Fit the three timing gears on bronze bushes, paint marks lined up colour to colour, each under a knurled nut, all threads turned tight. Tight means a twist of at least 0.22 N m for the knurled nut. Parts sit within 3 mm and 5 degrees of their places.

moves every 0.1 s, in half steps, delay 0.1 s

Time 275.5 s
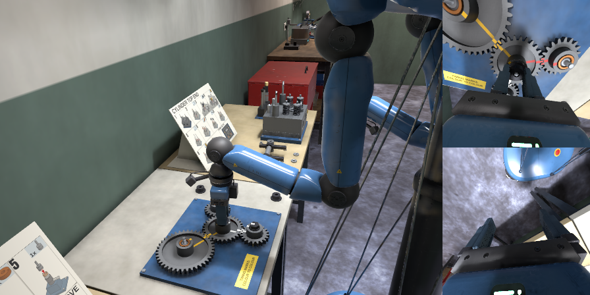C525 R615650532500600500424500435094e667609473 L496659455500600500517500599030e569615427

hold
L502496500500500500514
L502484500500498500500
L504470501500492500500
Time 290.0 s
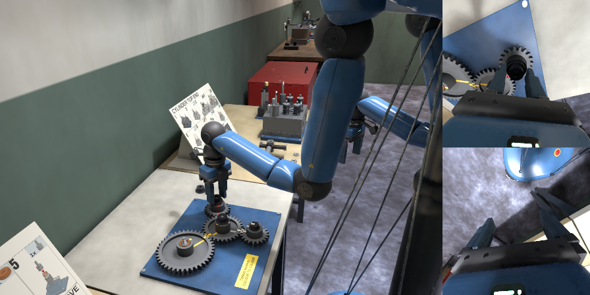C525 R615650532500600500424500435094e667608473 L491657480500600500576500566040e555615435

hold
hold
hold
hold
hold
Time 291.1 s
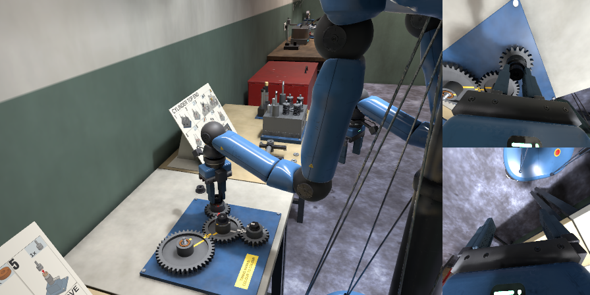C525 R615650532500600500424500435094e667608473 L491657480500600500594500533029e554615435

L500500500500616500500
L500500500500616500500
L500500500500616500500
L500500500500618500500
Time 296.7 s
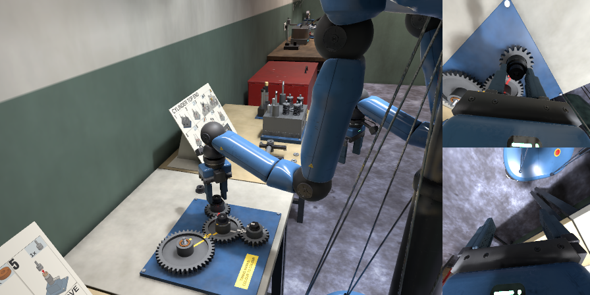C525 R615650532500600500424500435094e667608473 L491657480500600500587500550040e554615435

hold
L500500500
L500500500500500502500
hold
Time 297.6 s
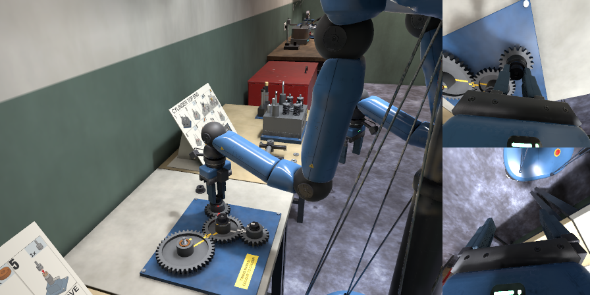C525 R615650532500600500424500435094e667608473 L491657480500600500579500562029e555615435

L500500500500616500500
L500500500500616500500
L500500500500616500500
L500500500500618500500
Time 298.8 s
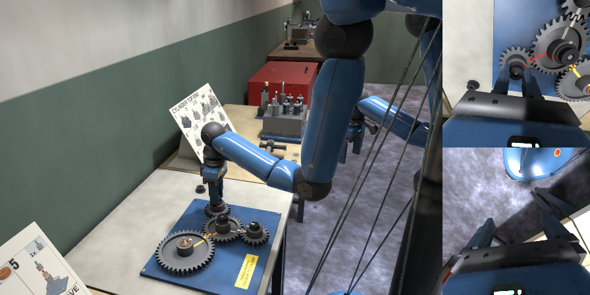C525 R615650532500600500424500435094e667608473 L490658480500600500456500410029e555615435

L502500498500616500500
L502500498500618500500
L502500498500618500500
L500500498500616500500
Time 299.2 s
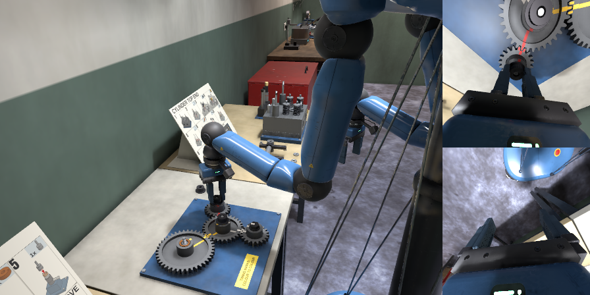C525 R615650532500600500424500435094e667608473 L491658480500600500402500478029e555615435

L500500498500616500500
L500500498500616500500
L500500498500616500500
L500500498500618500500
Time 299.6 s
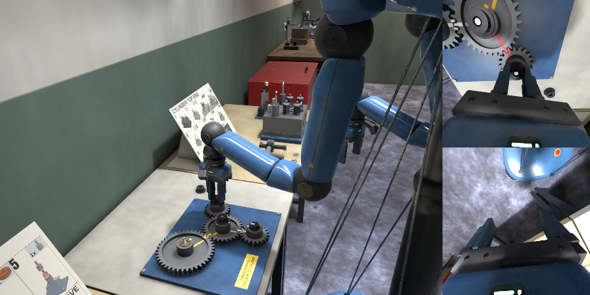C525 R615650532500600500424500435094e667608473 L491658480500600500422500563029e554615435

L500500498500618500500
L500500500500616500500
L500500500500616500500
L500500500502608500511
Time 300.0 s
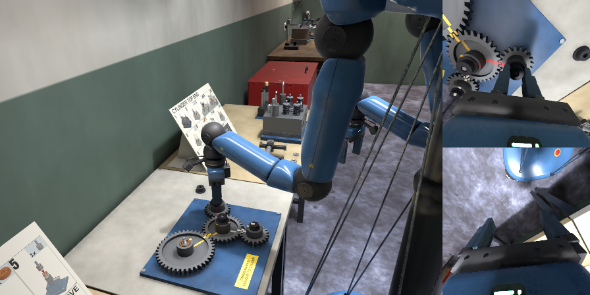C525 R615650532500600500424500435094e667608473 L491658480500600500512500599029e554615435

L500500500502568500500
hold
L500500500500504500500
hold
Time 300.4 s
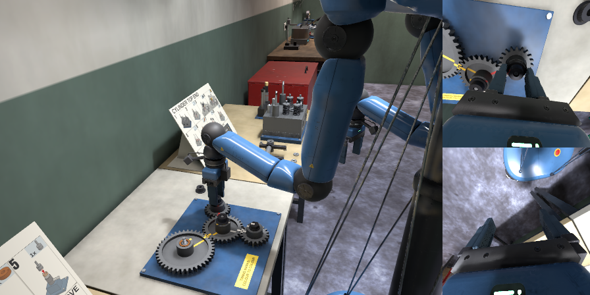C525 R615650532500600500424500435094e667608473 L491658480500600500541500591040e555615434

hold
L500498500500490500500
L500500500500448500500
L500500500500406500500
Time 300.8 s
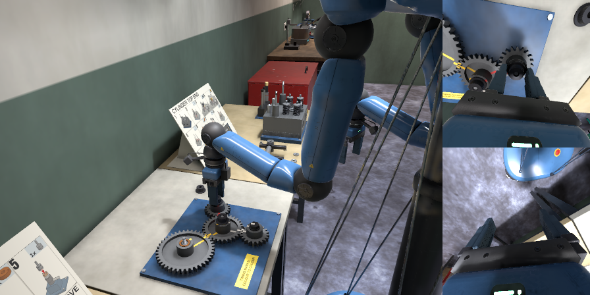C525 R615650532500600500424500435094e667608473 L491658480500600500533500594040e555615435

L500500500500388500500
L500498500500384500500
L500500500500384500500
L500500500500384500500
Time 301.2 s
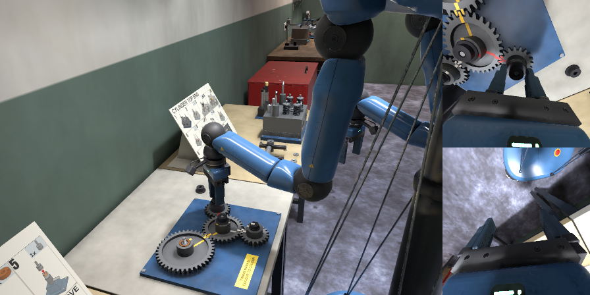C525 R615650532500600500424500435094e667608473 L491658480500600500450500587040e555615435

L500500500500382500500
L500498500500382500500
L500500500500384500500
L500500500500384500500
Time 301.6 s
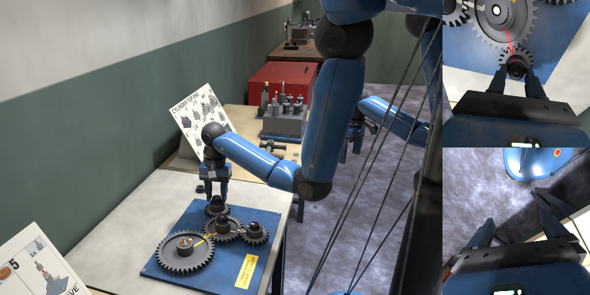C525 R615650532500600500424500435094e667608473 L491658480500600500401500515040e555615435

L500500500500384500500
L500498500500384500500
L500500500500384500500
L500500500500384500500
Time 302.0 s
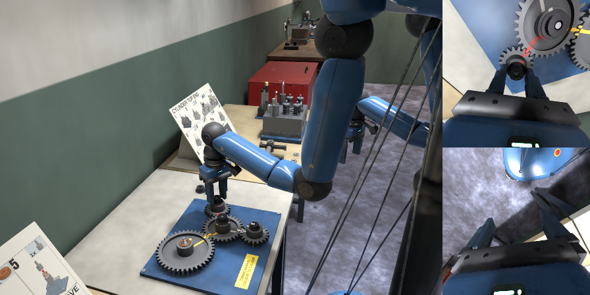C525 R615650532500600500424500435094e667608473 L491658480500600500427500432040e555615435

L500500500500384500500
L500498500502382500500
L500498498502382500500
L500500498500384500500
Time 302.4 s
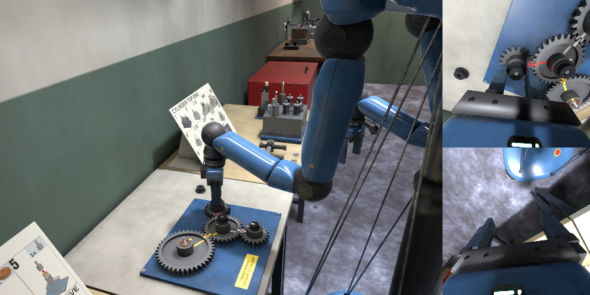C525 R615650532500600500424500435094e667608473 L491658480499600500508500400040e555615435

L500500500500384498500
L500500502500384500500
L500500500500384500500
L500500500500384500500
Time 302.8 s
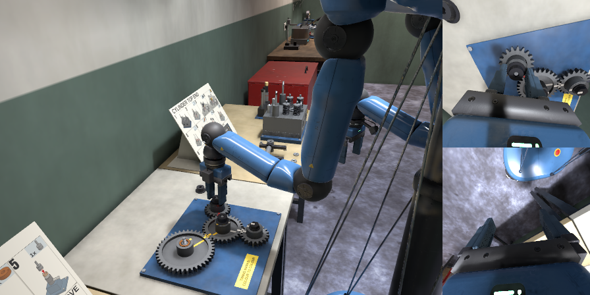C525 R615650532500600500424500435094e667608473 L491658480500600500589500453040e555615435

L500500500500382500500
L500498500500384500500
L500498500500384500500
L500500500500392500479
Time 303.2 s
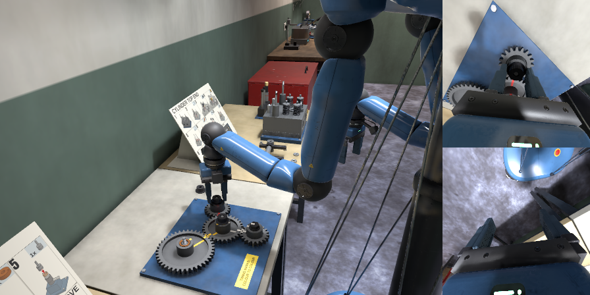C525 R615650532500600500424500435094e667608473 L491658480500600500591500541040e554615435

L502500500500434500500
L502500498500478500500
L500500500500496500500
hold
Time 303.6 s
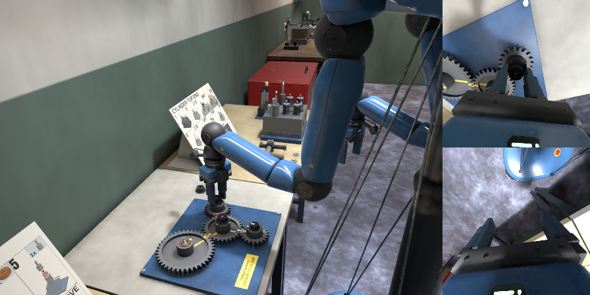C525 R615650532500600500424500435094e667608473 L491658480500600500575500566029e555615435

hold
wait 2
L500500500500550500500
L500500500500600500500
L500500500500616500500
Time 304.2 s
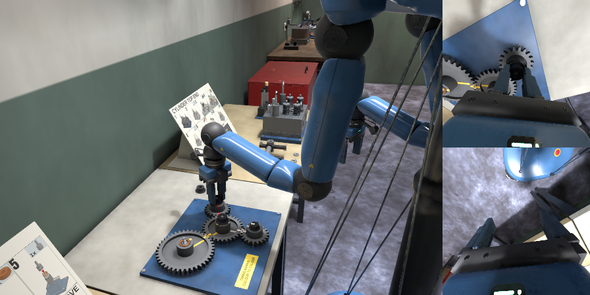C525 R615650532500600500424500435094e667608473 L491658480500600500585500553029e555615435

L500500500500616500500
L500500500500616500500
L500500500500616500500
L502500500500616500500
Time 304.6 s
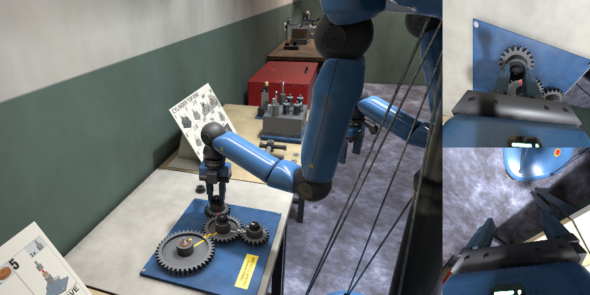C525 R615650532500600500424500435094e667608473 L491658480500600500595500467029e555615435

L502500500500618500500
L502500500500618500500
L502500500500616500500
L502500500500616500500
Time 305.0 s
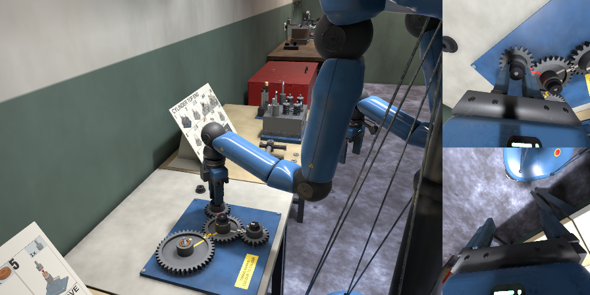C525 R615650532500600500424500435094e667608473 L490658480500600500533500406029e555615435

L502500500500618500500
L502500498500618500500
L502500498500616500500
L502500498500616500500
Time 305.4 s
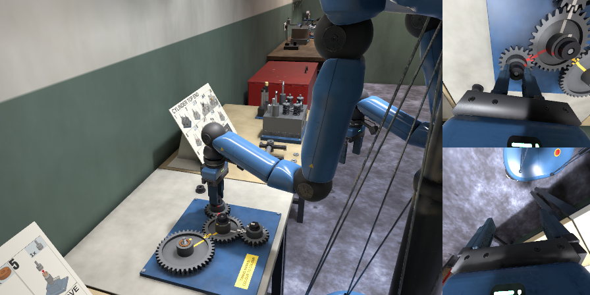C525 R615650532500600500424500435094e667608473 L490658480499600500446500416029e555615434

L502500498500616500500
L502500498498616500500
L500500498498618500500
L500500498500618500500
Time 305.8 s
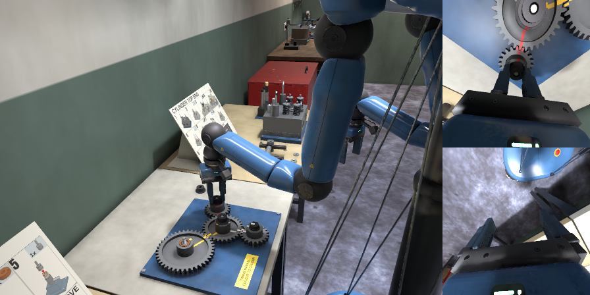C525 R615650532500600500424500435094e667608473 L491658480500600500400500500029e555615435

L500500498500616500500
L500500498500616500500
L500500498500616500500
L500500498500616500500
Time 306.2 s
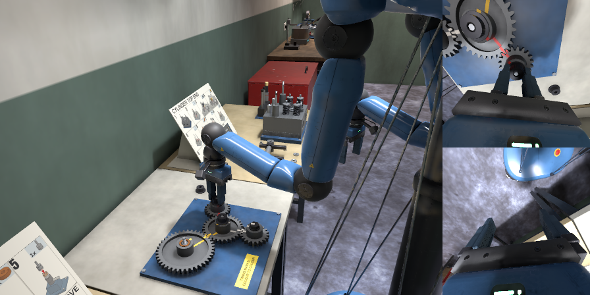C525 R615650532500600500424500435094e667608473 L491658480500600500430500571029e555615435

L500500498500616502500
L500500500500618502500
L500500500500610500511
L500500500500566500500
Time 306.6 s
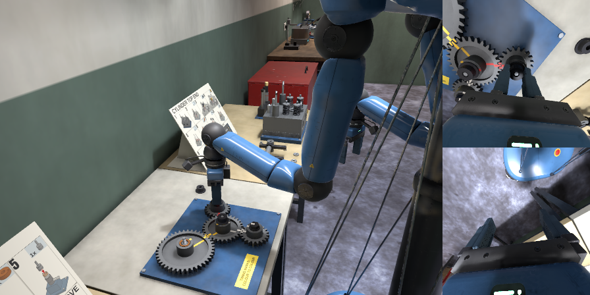C525 R615650532500600500424500435094e667608473 L491658480500600500522500597029e555615434

L500500500500522500500
hold
L500498500500492500500
L500498500500454500500
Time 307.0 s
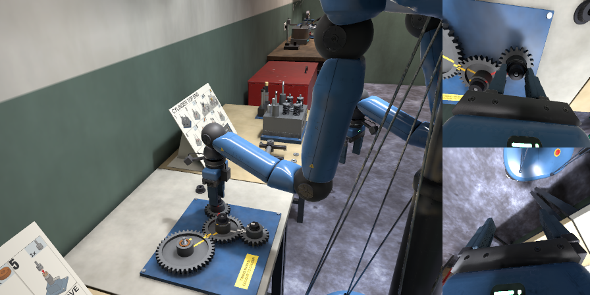C525 R615650532500600500424500435094e667608473 L491658480500600500540500592040e555615434

L500500500500412500500
L500500500500394500500
L500500500500392500500
L500500500500392500500
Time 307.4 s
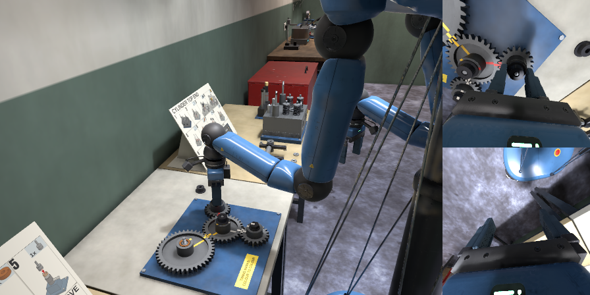C525 R615650532500600500424500435094e667608473 L491658480500600500486500599040e555615434

L500500500500392500500
L500498500500392500500
L500498500500392500500
L500500500500392500500
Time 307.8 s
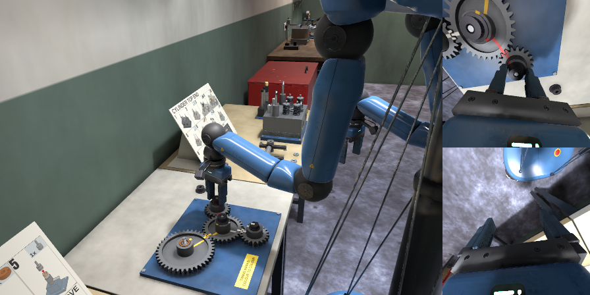C525 R615650532500600500424500435094e667608473 L491658480500600500417500556040e555615434

L500500500500392500500
L500500500500392500500
L500500500500392500500
L500500500500392500500
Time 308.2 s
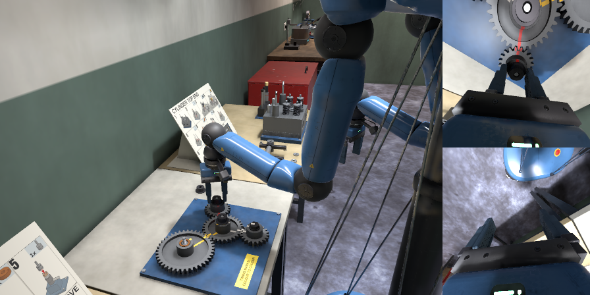C525 R615650532500600500424500435094e667608473 L491658480500600500406500466040e555615434

L500498500500392500500
L500498500500392500500
L500500500502400500479
L500500500502440500500
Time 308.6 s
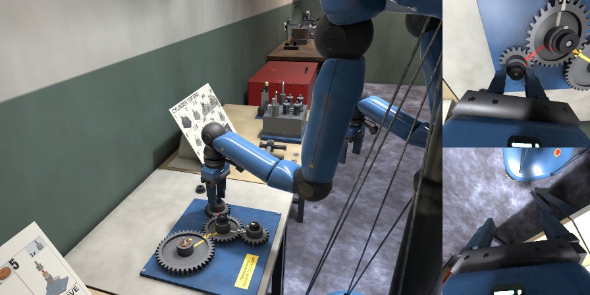C525 R615650532500600500424500435094e667608473 L491658480500600500461500408040e555615434

L500500498500480500500
hold
hold
hold
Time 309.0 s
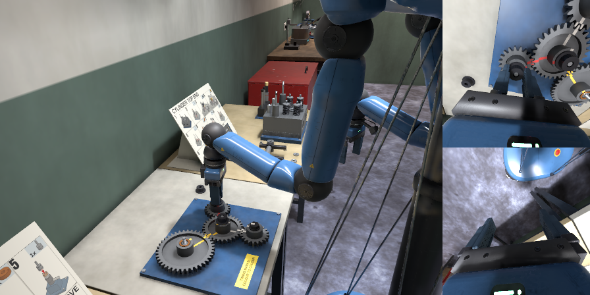C525 R615650532500600500424500435094e667608473 L491658480499600500478500403029e555615434

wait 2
L500502500500546500500
L500506500500592500500
L500506500500606500500
L500506500498610500500
